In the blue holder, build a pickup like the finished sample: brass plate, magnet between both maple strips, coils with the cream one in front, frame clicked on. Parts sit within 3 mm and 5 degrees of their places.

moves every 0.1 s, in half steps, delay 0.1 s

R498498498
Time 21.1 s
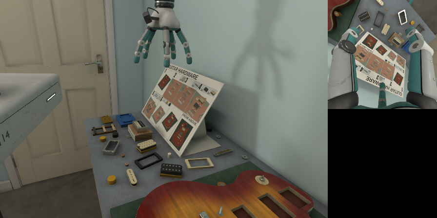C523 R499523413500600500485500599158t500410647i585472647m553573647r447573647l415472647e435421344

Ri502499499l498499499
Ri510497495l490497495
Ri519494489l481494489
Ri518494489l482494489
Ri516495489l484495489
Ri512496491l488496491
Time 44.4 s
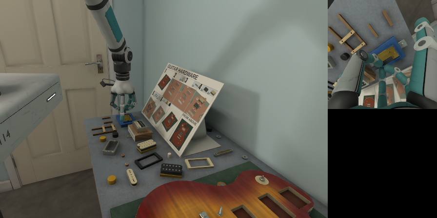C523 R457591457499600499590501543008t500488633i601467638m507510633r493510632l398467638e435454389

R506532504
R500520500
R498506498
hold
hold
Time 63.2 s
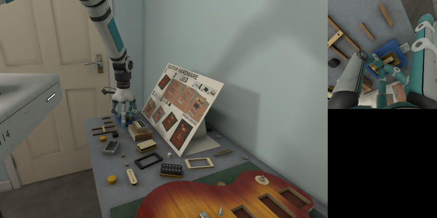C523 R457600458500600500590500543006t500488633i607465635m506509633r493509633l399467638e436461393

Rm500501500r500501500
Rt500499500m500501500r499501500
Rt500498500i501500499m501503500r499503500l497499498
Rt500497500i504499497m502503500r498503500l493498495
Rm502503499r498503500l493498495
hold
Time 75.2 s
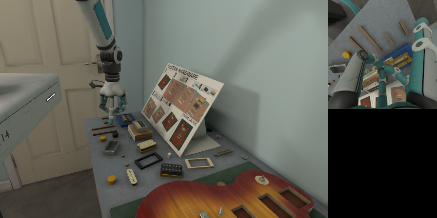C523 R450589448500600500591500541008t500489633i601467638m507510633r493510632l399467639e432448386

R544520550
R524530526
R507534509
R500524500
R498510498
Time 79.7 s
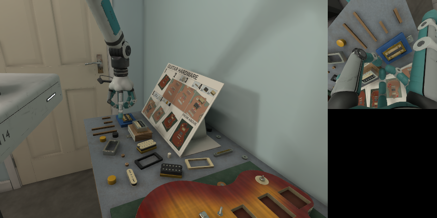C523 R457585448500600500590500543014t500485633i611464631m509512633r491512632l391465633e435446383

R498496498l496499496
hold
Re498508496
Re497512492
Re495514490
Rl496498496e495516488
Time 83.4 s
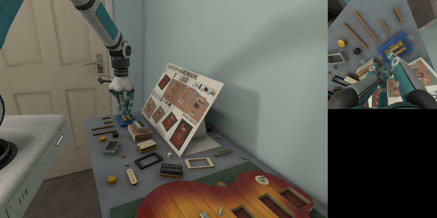C523 R458584446500600503591499540035t500526629i526496655m514521656r488522655l478500655e430460367

R536478433520522502500l499499500
R542474427522526504500l499499500
R544476423524526504500l498499500
R546478425524526504500l494498502
R548478426524526506500
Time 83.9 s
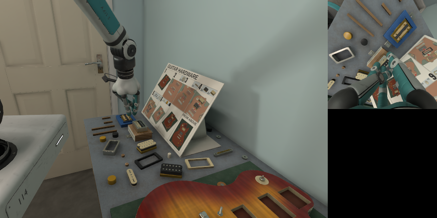C523 R467578430501598521598495520035t500526629i525496656m514521656r488522655l484501653e429451348

R550480426524526506500l493498502
R552482426523526508500l495499501
R554484424523526510500l495499501
R558484424523524510500l495499501
R564484423523524510500
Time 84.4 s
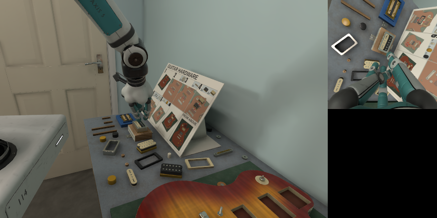C523 R482573411502591542600501495035t500526629i525497656m514521656r488522655l478500655e427447332

R571484421523522512500
R576484424523522512500l494498501
R580486430523522514500l496498501
R581488436525522516500
R579492444525520516500l496499501
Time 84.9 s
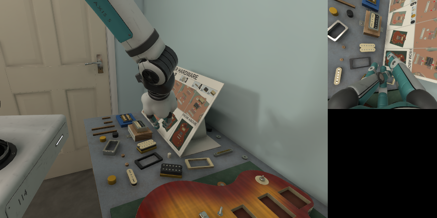C523 R501569391503579561596515476035t500526629i525497656m514521656r488522655l475499655e432447327

R578494456525520516500l496499501
R575498468525520518500
R574502478525518518500
R578506484525516518500l501500500
R583510493524516520500
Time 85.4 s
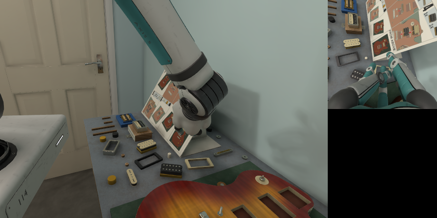C523 R522568382503564577586538466035t500526629i525497656m514521656r488522655l471497656e451454324

R586516499524516520500
R588518507526514520500l499500500
R591522517526512522500l499500500
R592528530524510522500
R589536545524510520500
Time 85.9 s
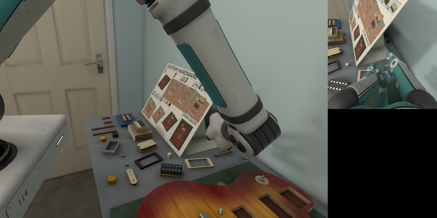C523 R546572383502545589571562467035t500526629i525497656m514521656r488522655l473498656e475470323

R576540552521508516500
R558540551517506513500l498499500
R541530541511504509500
R524520530508504505500
R511510517l497499501
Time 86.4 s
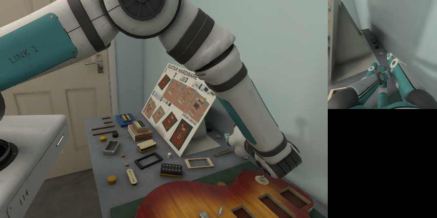C523 R565582396501530595559577475035t500526629i525497656m514521656r488522655l476499655e491492328

hold
R500498500
R498498498500500500500
Rl497499500
Rl497499500
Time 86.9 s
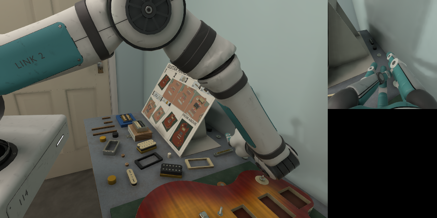C523 R567583398502528596558578476035t500526629i525497656m514521656r488522655l475498656e492495329

hold
R498496498500498498500l496499501
R498496500498496494500l496499501
R498498502497494488500
R496498506496490480500l496499500
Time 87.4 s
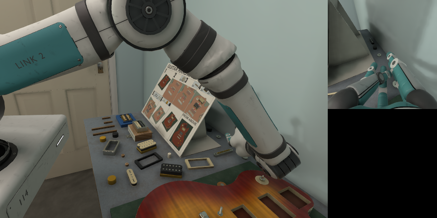C523 R567583398501529596561576476035t500526629i525497656m514521656r488522655l474498656e492495329

R491498507494484473500
R491498509494482469500
R491498509495482467500l498499500
R489502507495480467500
R489502507495480467500
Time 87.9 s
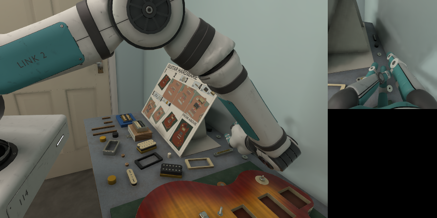C523 R565584401496534594581556483035t500526629i525497656m514521656r488522655l477499655e492495331

R487502509494480469500l496499501
R487502509494478469500
R487502509497478468500
R487504507497478468500l496499501
R487506507496478470500l496499501
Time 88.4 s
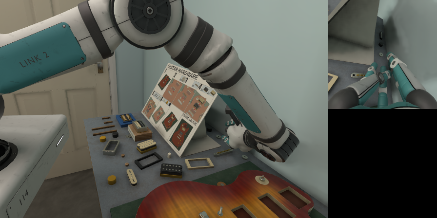C523 R562585404488541591596529499035t500526629i525497656m514521656r488522655l475499656e492495333

R487506509496478470500
R485506509498476470500
R485506507498476470500
R486508505498476472500
R483506507500476472500
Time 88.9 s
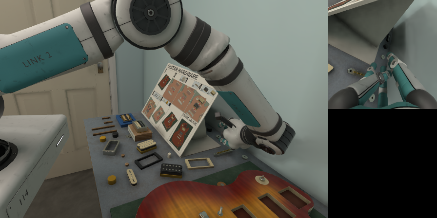C523 R559588406482547586598501520035t500526629i525497656m514521656r488522655l473498656e491495335

R483508507500476472500
R484510505500476472500
R484510505500474472500
R484512505500474472500
R484516505502476474500
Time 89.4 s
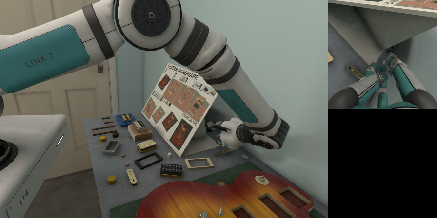C523 R554591408475552581587476542035t500526629i525497656m514521656r488522655l473498656e491496338

R484522505502480478500
R488524503501486484500
R492522501501490488500
R494518500501494492500
R496514500500498496500l500500499
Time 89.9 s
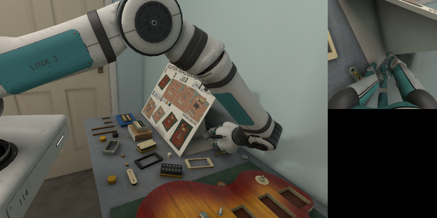C523 R552597409472556578575462554035t500526629i525497656m514521656r488522655l474499656e492498340

Rl500499500
Rl497498501
Rl495497501
Rl494497501
Rl493496501
Rl492496501
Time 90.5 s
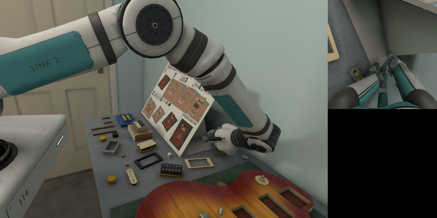C523 R551599409472556578575461554035t500526629i525497656m514521656r488522655l481501654e492499340

R496500498l491495501
R496502500496500498500l490495501
R494504504492498497500l489495501
R489506509l488494501
R485506515496500500500l487493501
R483504517l483492502
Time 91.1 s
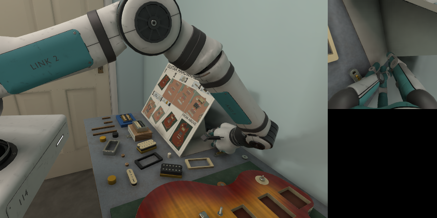C523 R551600410473559576574462556035t500526629i525497656m514521656r488522655l482501653e491498341

R480508518
R480508518l481491504
R481506516l484491505
R478506518l478489505
R481508516l485490505
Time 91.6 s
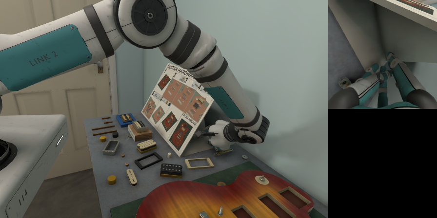C523 R547599414474560575574462556035t500526629i525497656m514521656r488522655l478501651e489495344

R483508513l479488506
R487504509l485489506
R492498505502500502500l479487506
R496490502504500502500l481488505
R500478500508500503500l483490504
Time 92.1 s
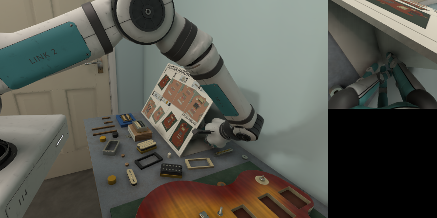C523 R545598417474560576574462556035t500526629i523496655m514521656r488522655l477499653e488494345

R504474498508500505500l484491504
R508478499508500505500m502502500l487494502
R506486500506500502500i504501500m501501500l492497501
Ri503500500l498500500
R500496498l506504499
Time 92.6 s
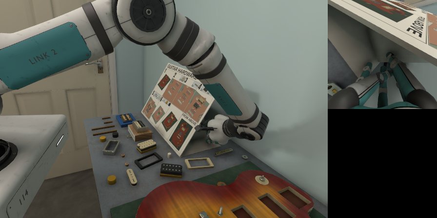C523 R546594417472555579575461554035t500526629i524497655m514521655r488522655l462490658e489494344

Rl510507498
R498496498l509506498
Ri500500501
Rl501501499
Rl501501499
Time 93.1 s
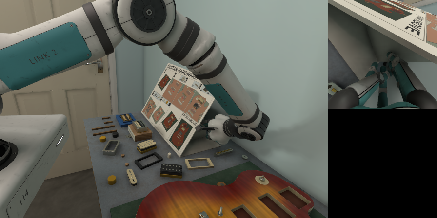C523 R546593417472554579575461554035t500526629i525496655m514521656r488522655l478499655e489494344

Ri502499500l494499501
Ri501499500
R498498500i500500499
hold
Rl494498501
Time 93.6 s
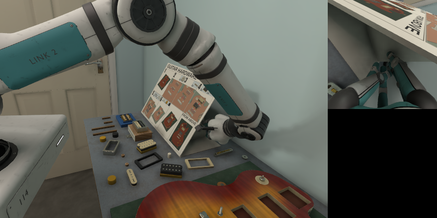C523 R546593418472554579575461554035t500526629i526496655m514521656r488522655l480501654e489494344

Rl494498501
hold
R496498496504500500500i500500501
R496502496510500503500
R494508498516502505500i499500500
R490512501522504506500
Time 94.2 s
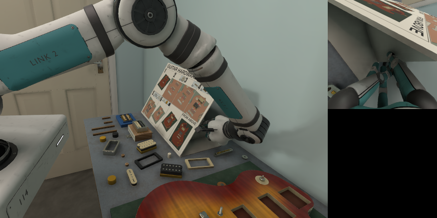C523 R546594418471550581575459552035t500526629i526496656m514521656r488522655l480500654e489495343

R485510507522504506500
R481506511516500505500i502499500
R481504512510500503500i503499501
R481500514
R485498511
